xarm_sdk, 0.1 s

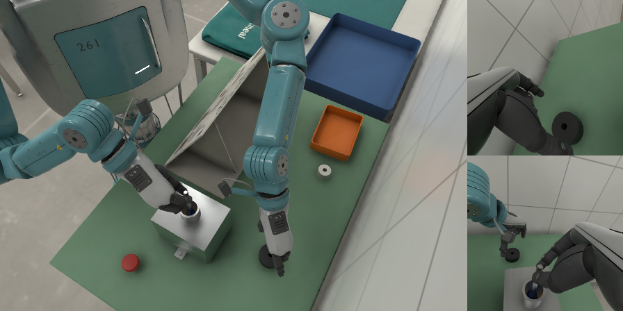R 493 0 212, 2 47 -88, 100 -3 0, 0, tips 15 37 124, 17 57 126, 6 44 70. L 637 124 76, 0 -1 -100, -99 15 0, 60, tips 15 4 124, 15 -100 125, 6 -43 74. Base. Camera 798 -51 840, -46 24 -85, 48 88 -1
right.set_servo_cartesian([493.3, 0.1, 211.9, 179.8, -28.0, 88.5])
right.set_gripper_position(0)
right.move_thumb(15.1, 37.5, 124.1)
right.move_index(17.1, 56.9, 126.1)
right.move_middle(6.1, 43.5, 70.1)
left.set_servo_cartesian([637.4, 123.8, 76.0, 179.9, -0.9, -98.6])
left.set_gripper_position(534)
left.move_thumb(15.2, 3.8, 124.2)
left.move_index(14.9, -99.9, 125.1)
left.move_middle(5.9, -43.1, 74.5)
base.move(0.0, 0.0, 0.0)

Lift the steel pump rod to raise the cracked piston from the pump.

right.set_servo_cartesian([493.3, 0.2, 212.7, 179.7, -28.0, 88.6])
right.move_thumb(16.8, 51.2, 119.6)
right.move_index(19.1, 40.9, 120.1)
right.move_middle(6.1, 43.5, 67.1)
left.set_servo_cartesian([637.4, 124.6, 104.0, 179.3, -5.4, -103.6])
left.set_gripper_position(386)
left.move_thumb(15.2, -9.2, 124.2)
left.move_index(14.9, -86.9, 125.1)
left.move_middle(5.9, -43.1, 74.3)
